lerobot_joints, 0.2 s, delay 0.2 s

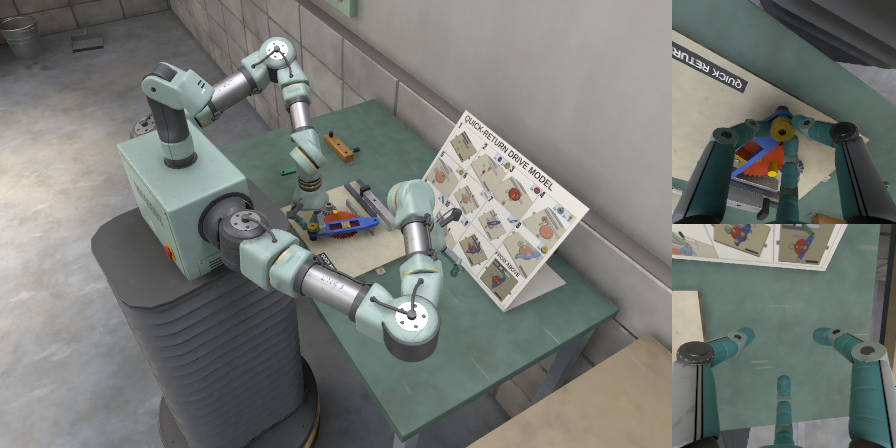R joints 83 75 -73 129 -144 117 -39, 422 -394 134, 30 -15 -94, -60 -79 -7, 75, tips 0 -46 147, 39 23 146, -39 22 146. L joints 109 1 -115 122 -105 70 -122, 322 -32 48, 0 1 -100, -79 61 1, 22, tips 0 18 146, 12 -18 146, -17 0 145. Torso joints 369. Base. Camera -236 -896 1057, 43 57 -70, 80 -60 -1
{"right_j1.pos": 83.3, "right_j2.pos": 75.2, "right_j3.pos": -73.3, "right_j4.pos": 129.3, "right_j5.pos": -143.5, "right_j6.pos": 117.0, "right_j7.pos": -39.5, "right_grip.pos": 53, "right_thumb_x.pos": 0.0, "right_thumb_y.pos": -45.8, "right_thumb_z.pos": 146.9, "right_index_x.pos": 39.4, "right_index_y.pos": 22.6, "right_index_z.pos": 146.4, "right_middle_x.pos": -39.0, "right_middle_y.pos": 22.4, "right_middle_z.pos": 146.4, "left_j1.pos": 109.2, "left_j2.pos": 1.2, "left_j3.pos": -115.4, "left_j4.pos": 121.6, "left_j5.pos": -104.8, "left_j6.pos": 70.4, "left_j7.pos": -122.4, "left_grip.pos": 15, "left_thumb_x.pos": 0.0, "left_thumb_y.pos": 18.3, "left_thumb_z.pos": 146.3, "left_index_x.pos": 11.5, "left_index_y.pos": -17.5, "left_index_z.pos": 145.7, "left_middle_x.pos": -17.1, "left_middle_y.pos": 0.4, "left_middle_z.pos": 145.0, "t1.pos": 368.6, "forward.pos": 0.0, "left.pos": 0.0, "turn_left.pos": 0.0}

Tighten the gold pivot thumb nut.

{"right_j1.pos": 83.2, "right_j2.pos": 75.4, "right_j3.pos": -73.3, "right_j4.pos": 129.3, "right_j5.pos": -143.4, "right_j6.pos": 116.8, "right_j7.pos": -39.5, "right_grip.pos": 53, "right_thumb_x.pos": 0.0, "right_thumb_y.pos": -45.8, "right_thumb_z.pos": 147.0, "right_index_x.pos": 39.8, "right_index_y.pos": 22.7, "right_index_z.pos": 146.5, "right_middle_x.pos": -39.2, "right_middle_y.pos": 22.6, "right_middle_z.pos": 146.4, "left_j1.pos": 109.4, "left_j2.pos": 0.8, "left_j3.pos": -115.3, "left_j4.pos": 121.6, "left_j5.pos": -104.6, "left_j6.pos": 70.2, "left_j7.pos": -124.1, "left_grip.pos": 8, "left_thumb_x.pos": 0.0, "left_thumb_y.pos": 19.1, "left_thumb_z.pos": 146.2, "left_index_x.pos": 11.4, "left_index_y.pos": -16.8, "left_index_z.pos": 145.7, "left_middle_x.pos": -16.7, "left_middle_y.pos": 0.7, "left_middle_z.pos": 145.8, "t1.pos": 368.6, "forward.pos": -0.1, "left.pos": 0.0, "turn_left.pos": 0.0}
